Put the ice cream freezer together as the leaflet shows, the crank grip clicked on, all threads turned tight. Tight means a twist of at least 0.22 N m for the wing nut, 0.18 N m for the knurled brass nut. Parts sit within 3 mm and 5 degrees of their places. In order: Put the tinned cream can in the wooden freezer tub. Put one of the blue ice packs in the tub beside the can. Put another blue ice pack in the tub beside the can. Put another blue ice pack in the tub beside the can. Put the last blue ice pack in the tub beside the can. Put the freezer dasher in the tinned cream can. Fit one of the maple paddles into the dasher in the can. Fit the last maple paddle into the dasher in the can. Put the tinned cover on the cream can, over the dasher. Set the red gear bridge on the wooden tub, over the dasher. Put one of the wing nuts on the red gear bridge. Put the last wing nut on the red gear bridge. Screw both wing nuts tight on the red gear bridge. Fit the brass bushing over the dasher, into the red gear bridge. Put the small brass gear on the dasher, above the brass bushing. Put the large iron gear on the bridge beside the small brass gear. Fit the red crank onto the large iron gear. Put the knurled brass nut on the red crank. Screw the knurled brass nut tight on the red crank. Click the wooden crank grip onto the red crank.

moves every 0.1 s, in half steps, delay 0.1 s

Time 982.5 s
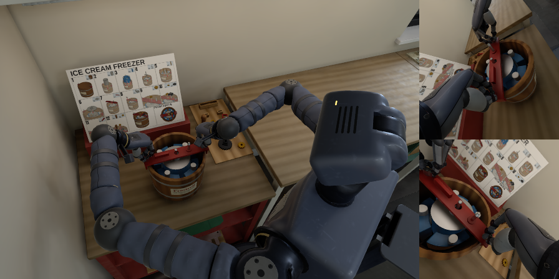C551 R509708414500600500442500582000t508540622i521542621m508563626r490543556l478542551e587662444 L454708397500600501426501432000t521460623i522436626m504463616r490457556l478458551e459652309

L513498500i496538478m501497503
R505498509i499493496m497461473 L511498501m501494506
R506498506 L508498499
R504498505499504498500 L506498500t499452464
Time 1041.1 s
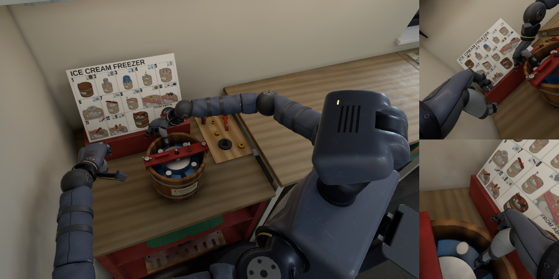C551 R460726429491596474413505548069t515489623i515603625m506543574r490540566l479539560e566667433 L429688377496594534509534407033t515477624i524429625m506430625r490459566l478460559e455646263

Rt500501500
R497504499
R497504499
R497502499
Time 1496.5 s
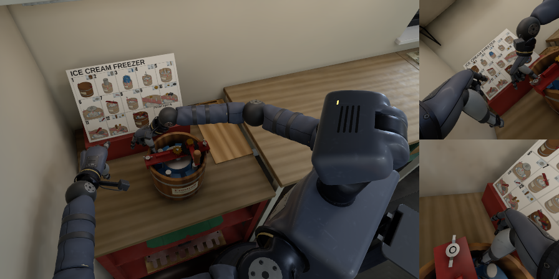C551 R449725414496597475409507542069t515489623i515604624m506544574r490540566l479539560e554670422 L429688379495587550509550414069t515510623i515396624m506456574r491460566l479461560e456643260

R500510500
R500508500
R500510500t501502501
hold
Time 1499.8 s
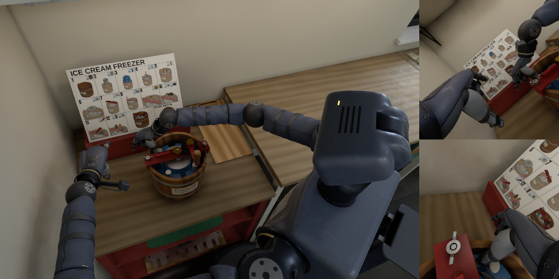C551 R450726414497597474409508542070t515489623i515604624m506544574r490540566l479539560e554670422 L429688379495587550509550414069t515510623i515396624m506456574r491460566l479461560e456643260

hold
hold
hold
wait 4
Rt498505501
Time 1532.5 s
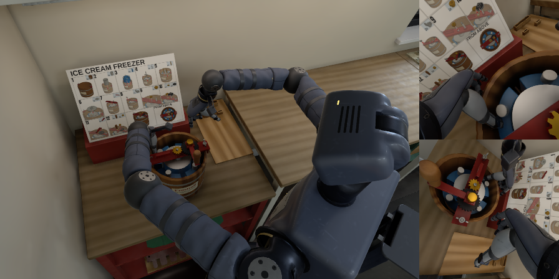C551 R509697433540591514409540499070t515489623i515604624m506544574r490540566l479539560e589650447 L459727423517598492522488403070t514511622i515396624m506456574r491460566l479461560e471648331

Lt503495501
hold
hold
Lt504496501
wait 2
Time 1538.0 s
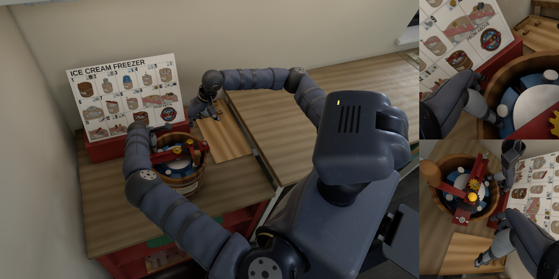C551 R509697433540591514409540499070t515489623i515604624m506544574r490540566l479539560e589650447 L459727423518598492522488403071t515513623i515396624m506456574r491460566l479461560e471648332

L503508501t499496501
L504508501t500495501
L504508501t500495502
L504506501t501494502
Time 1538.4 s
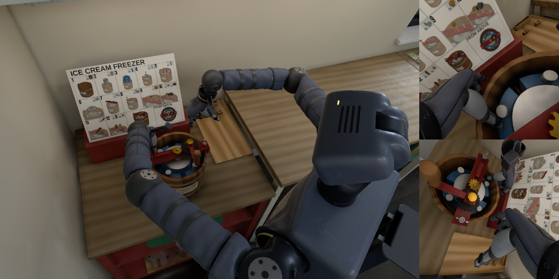C551 R509697433540591514409540499070t515489623i515604624m506544574r490540566l479539560e589650447 L459727423518598492522488403072t514513623i515396624m506456574r491460566l479461560e472648332

L505506503
Lt502493502
hold
Lt502492502
hold
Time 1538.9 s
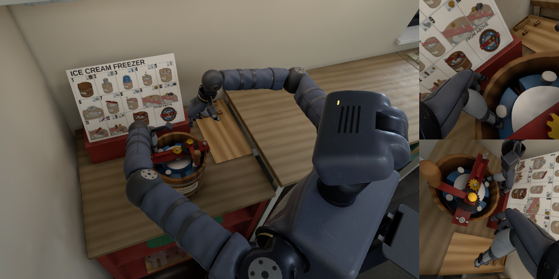C551 R509697433540591514409540499070t515489623i515604624m506544574r490540566l479539560e588650447 L460727424518598492522488403071t514512623i515396624m506456574r491460566l479461560e472648332

Lt502492502
hold
Lt502492502
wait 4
Lt501495501
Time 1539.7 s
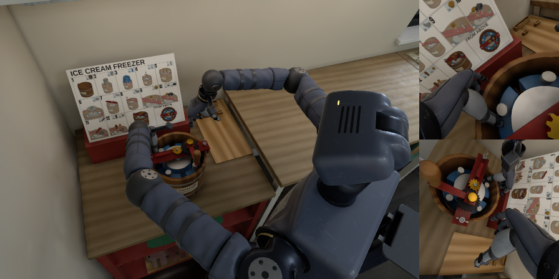C551 R509697433540591514409540499070t515489623i515604624m506544574r490540566l479539560e589650447 L460727424518598492522488403069t516510623i515396624m506456574r491460566l479461560e472648332

Lt501496500
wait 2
Lt500496501
Lt499496501
hold
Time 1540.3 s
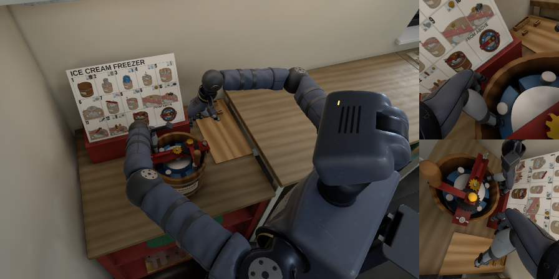C551 R509697433540591514409540499070t515489623i515604624m506544574r490540566l479539560e589650447 L460727424518598492522488403069t517510623i515396624m506456574r491460566l479461560e472648332

hold
Lt499495501
hold
Lt498496501
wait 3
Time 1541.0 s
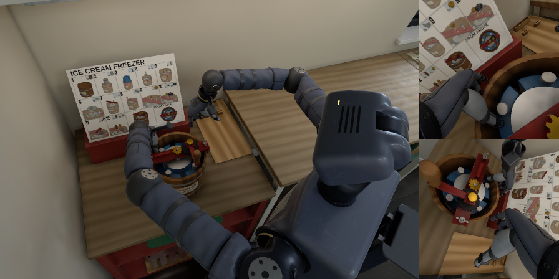C551 R509697433540591514409540499070t515489623i515604624m506544574r490540566l479539560e589650447 L460727424518598492522488403069t516510623i515396624m506456574r491460566l479461560e472648332

Lt498495501
hold
hold
Lt498496500
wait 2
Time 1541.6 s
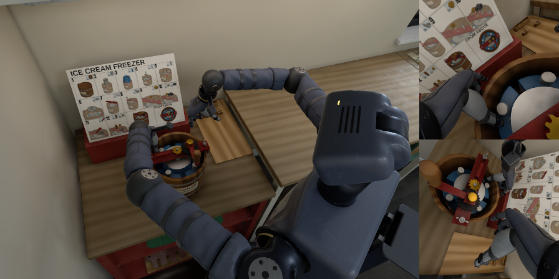C551 R509697433540591514409540499070t515489623i515604624m506544574r490540566l479539560e589650447 L460727424518598492522488403068t516509623i515396624m506456574r491460566l479461560e472648332

Lt498497501
hold
hold
hold
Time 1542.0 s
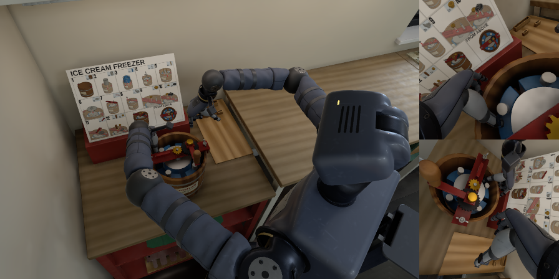C551 R509697433540591514409540499070t515489623i515604624m506544574r490540566l479539560e589650447 L460727424518598492522488403069t515510623i515396624m506456574r491460566l479461560e472647332

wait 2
L499508496t498496500
L498506494
hold
L499504496
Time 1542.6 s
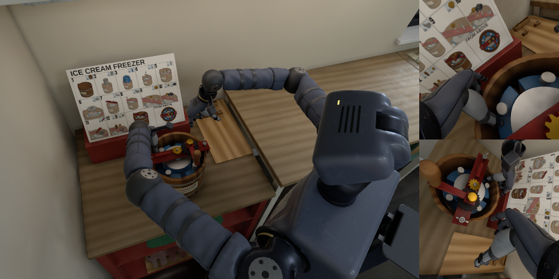C551 R509697433540591514409540499070t515489623i515604624m506544574r490540566l479539560e589650447 L460727424518598492522488403067t515508623i515396624m506456574r491460566l479461560e472647332

hold
L497502499
L497500499
L497498499
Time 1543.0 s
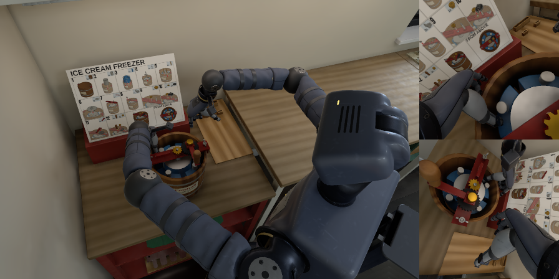C551 R509697433540591514409540499070t515489623i515604624m506544574r490540566l479539560e589650447 L460726423518598492522488403066t515507623i515396624m506456574r491460566l479461560e471647332

L497494499
L497488499
L497482497t501502501
L497474497t502504501
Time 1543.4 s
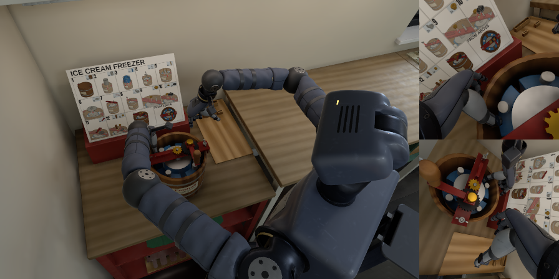C551 R509697433540591514409541499070t515489623i515604624m506544574r490540566l479539560e589650447 L459725423518598492522489403065t513506623i515396624m506456574r491460566l479461560e470645330

L497470497
L497466497t501502500
L497466499
L498464501
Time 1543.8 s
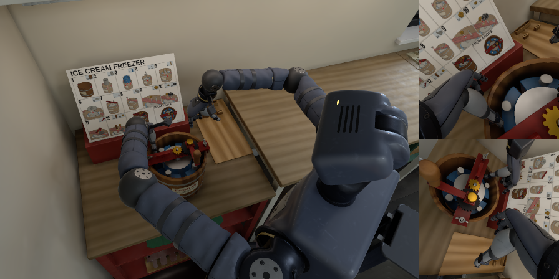C551 R509697433540591514409541499070t515489623i515604624m506544574r490540566l479539560e589650447 L459719422518598493522489403069t515510624i515396624m506456574r491460566l479461560e469642329

L500466500
L499468498
L500470500
L500482500
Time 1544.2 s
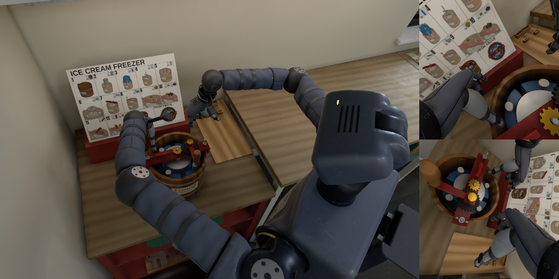C551 R509697433540591514409541499070t515489623i515604624m506544574r490540566l479539560e589650447 L458711422518598493522489403069t515511623i515396624m506456574r491460566l479461560e468637328

hold
hold
hold
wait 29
R496500499501502502500 L499496498501500502500e500490500
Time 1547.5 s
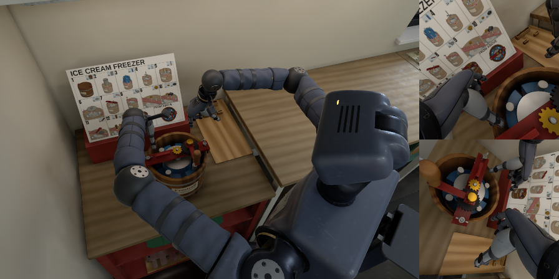C551 R509697433540591514409541499070t515489623i515604624m506544574r490540566l479539560e589650447 L458710423518598492522489403069t515511623i515396624m506456574r491460566l479461560e468637328

R474504498498508507500 L494480489506502504500e490476482
R450508496494516513500 L486460477513502506500e477462457
R430512494489524518500 L479440463520504508500e469448432
R417514492489528523500 L474426454522506509500
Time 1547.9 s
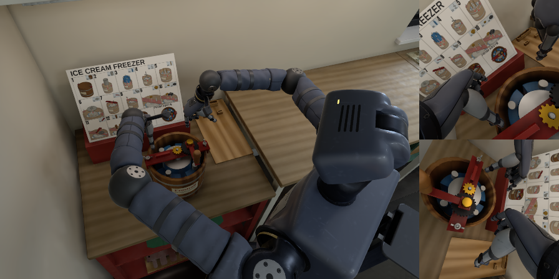C551 R503698433536593510407536504070t515489623i515604624m506544574r490540566l479539560e586651446 L457705421515599497521494402069t515511623i515396624m506456574r491460566l479461560e466632323

R415516493489528525500 L468430443525506513500
R416516495489528525500 L463442434527506512500
R413516493490528527500 L456462426529504511500
R411516492493528528500 L450478420529504511500e474514386
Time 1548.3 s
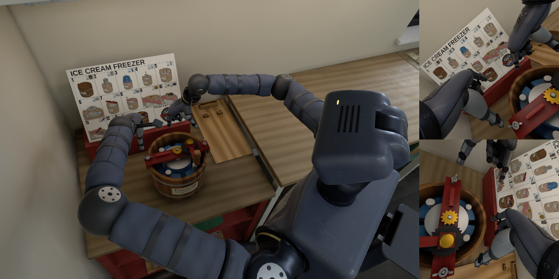C551 R485702431521598496405521521070t515489623i515604624m506544574r490540566l479539560e577656442 L450691410506599515517514402069t515511623i515396624m506456574r491460566l479461560e459622303

R410518490495528529500 L448494416528504509500e479536382
R413518491495526529500 L449500418528504509500e484564385
R428516493496522525500 L450504420526504508500e494580388
R446510495496518518500 L451502424522502508500e503588398
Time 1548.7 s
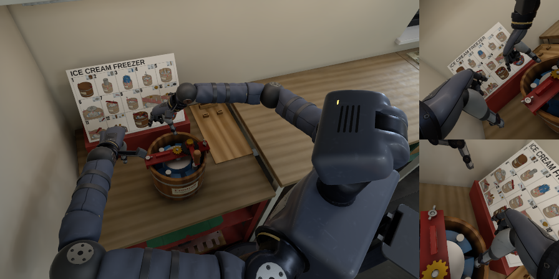C551 R463706429497599488409502541070t515489623i515604624m506544574r490540566l479539560e566662435 L437688391498592539511538408069t515511623i515396624m506456574r491460566l479461560e454634272

R470506498498510511500 L460502438517502507500e511574420
L471502453513502506500
L486500477508502504500
hold
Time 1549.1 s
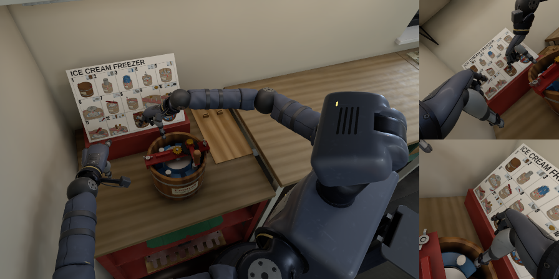C551 R457707428490599487412497546070t515489623i515604624m506544574r490540566l479539560e564664433 L429688380495587549509549413069t515511623i515396624m506456574r491460566l479461560e456644261

hold
R500500500
hold
hold
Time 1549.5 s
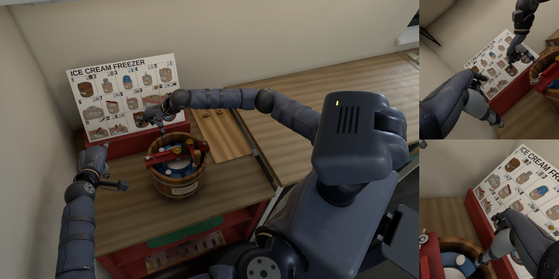C551 R457707429490599487412497546070t515489623i515604624m506544574r490540566l479539560e564664433 L429688379495587550508550414069t515511623i515396624m506456574r491460566l479461560e456646260

hold
hold
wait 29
R501516502
R501530504
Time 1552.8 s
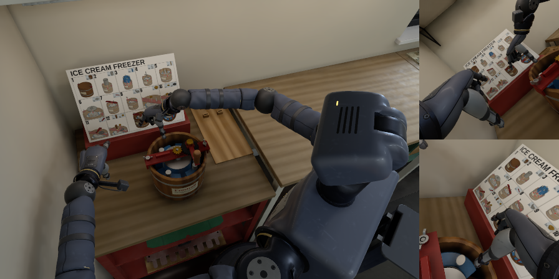C551 R457708429489599487412497546070t515489623i515604624m506544574r490540566l479539560e564664433 L429688379495587550508550414069t515511623i515396624m506456574r491460566l479461560e456646260

R503540501e501512496
R500540500
R500538500
R502538499502500499500
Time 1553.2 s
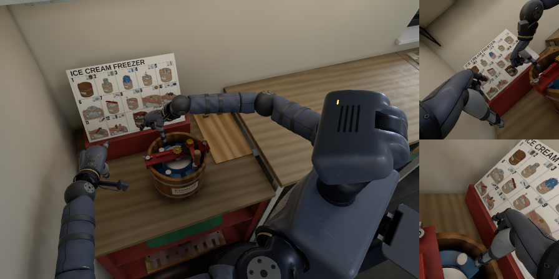C551 R457716429490599487412497546070t515489623i515604624m506544574r490540566l479539560e564666432 L429688379495587550508550414069t515511623i515396624m506456574r491460566l479461560e456646260

R503534501
R500530500
R500522500
R500516500
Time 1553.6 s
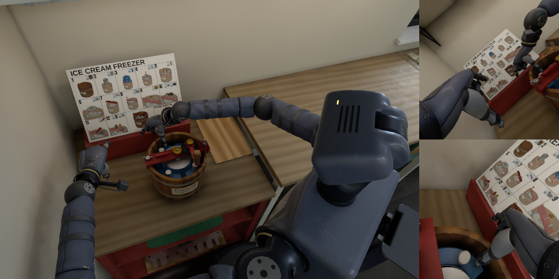C551 R457723429490599488411497546070t515489623i515604624m506544574r490540566l479539560e564670431 L429688379495587550508550414069t515511623i515396624m506456574r491460566l479461560e456646260

R500510500
R502508499
R502506499
R502506499t501500500
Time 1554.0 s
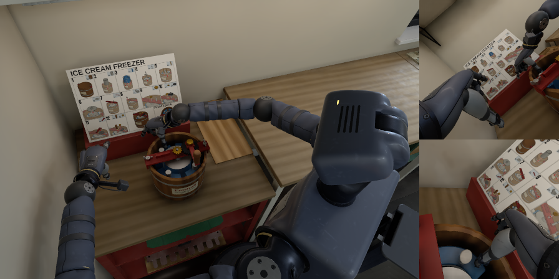C551 R457725429490599488411497546070t515489623i515604624m506544574r490540566l479539560e564671430 L429688379495587550508550414069t515511623i515396624m506456574r491460566l479461560e456646260

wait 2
R499506498
R499506496
R500506494
hold
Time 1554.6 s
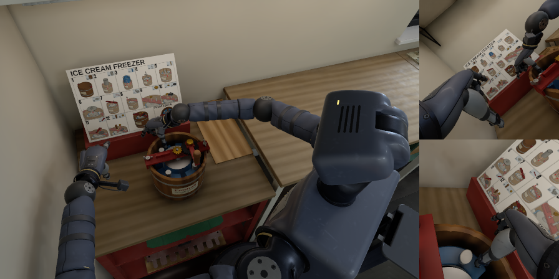C551 R457725429490599488411497546070t514489623i515604624m506544574r490540566l479539560e564671430 L429688379495587550508550414069t515511623i515396624m506456574r491460566l479461560e456646260

hold
R499506498t503501500
hold
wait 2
Rt504502500
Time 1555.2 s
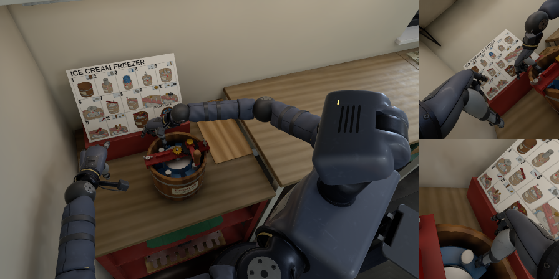C551 R457725429491599488411497546071t514489623i515604624m506544574r490540566l479539560e564671430 L429688379495587550508550414069t515511623i515396624m506456574r491460566l479461560e456646260

hold
hold
Rt503504501
R499506498t503505501
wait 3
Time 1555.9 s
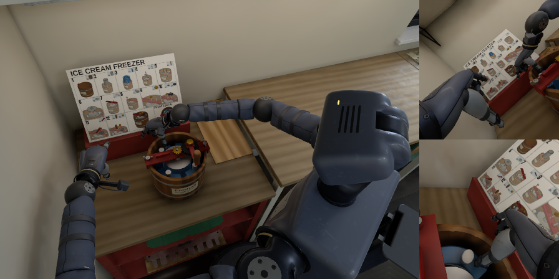C551 R457725428491599488411497546069t516490623i515604624m506544574r490540566l479539560e564671430 L429688379495587550508550414069t515511623i515396624m506456574r491460566l479461560e456646260

Rt502503501
hold
Rt501503501
hold
Rt500503501
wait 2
Rt499503500
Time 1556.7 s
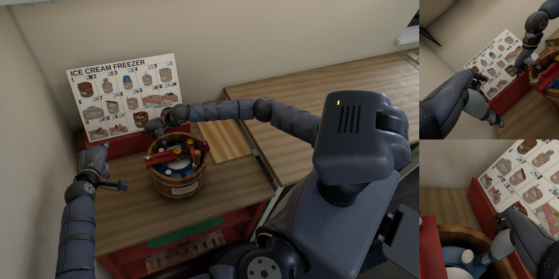C551 R457725428491599488411497546069t517490623i515604624m506544574r490540566l479539560e564671430 L429688379495587550508550414069t515511623i515396624m506456574r491460566l479461560e456646260

hold
Rt498503500
Rt498503501
hold
Rt498503501
hold
Rt498503500
hold
Rt497503500
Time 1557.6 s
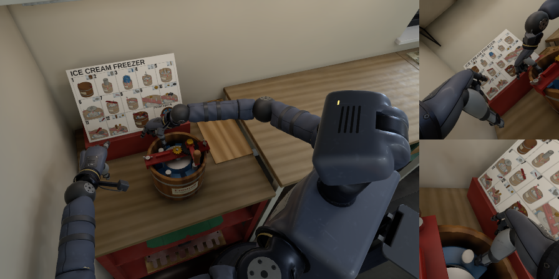C551 R457725428491599488411497546068t516491623i515604624m506544574r490540566l479539560e563671430 L429688379495587550508550414069t515511623i515396624m506456574r491460566l479461560e456646260

hold
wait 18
Rt497503500
hold
hold
